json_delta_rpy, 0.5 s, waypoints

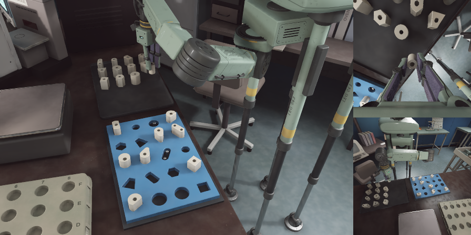R 539 -173 101, 0 -1 -100, -84 -55 1, 22. Base. Camera 753 801 659, -23 -73 -64, -95 31 0

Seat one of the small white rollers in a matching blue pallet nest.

{"arm": {"position": {"x": -0.6, "y": 191.3, "z": 0.0}, "rotation": {"roll": 0.2, "pitch": 0.2, "yaw": 5.9}, "grip": 0.12}, "base": {"forward": 0.0, "left": -0.1, "turn_left": 0.0}}
